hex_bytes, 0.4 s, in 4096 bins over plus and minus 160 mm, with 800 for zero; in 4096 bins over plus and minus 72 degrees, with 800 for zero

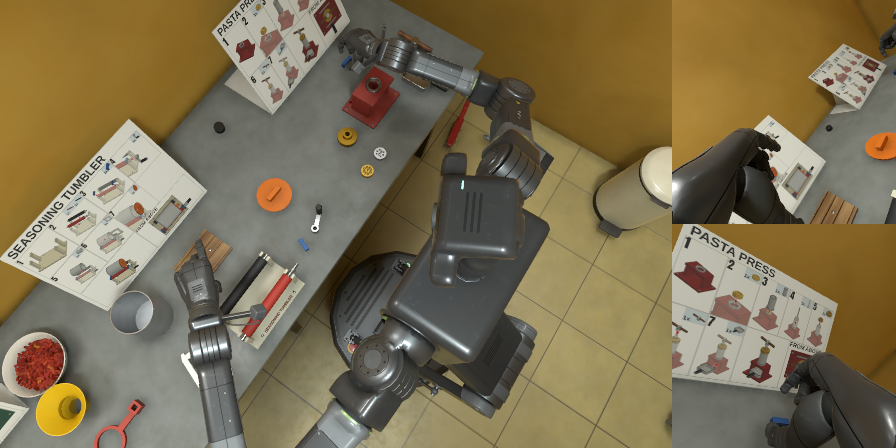R 22 1103 831, -33 93 15, -48 -30 83, 25, tips 15 18 124, 16 73 125, 6 44 73, -10 40 65, -22 39 59. L -289 982 198, -17 89 43, 32 46 -83, 72, tips 15 12 123, 15 -105 124, 6 -44 75, -10 -40 66, -21 -39 60. Base. Camera 1225, -1 96 29, 100 1 0

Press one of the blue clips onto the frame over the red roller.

73A8DD8C482576EAACA668008008008008008008008008008008008008008008007FD7FE80480080080040D800800800800800800800800800800800800800800800800800800
